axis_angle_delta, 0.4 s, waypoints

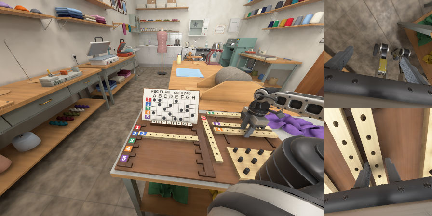R 185 -629 34, 0 0 -100, -74 67 0, 34. L 333 228 183, 0 0 -100, 0 -100 0, 110. Base. Head -36 33. Camera 112 -52 440, 68 -49 -55, -59 -81 0

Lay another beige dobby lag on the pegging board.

right position: 0.0 -0.1 0.7; rotation: -0.91 -0.41 0.10 0.1; gripper: 0.0
left position: 0.0 0.0 0.0
base: 0.0 0.0 0.0
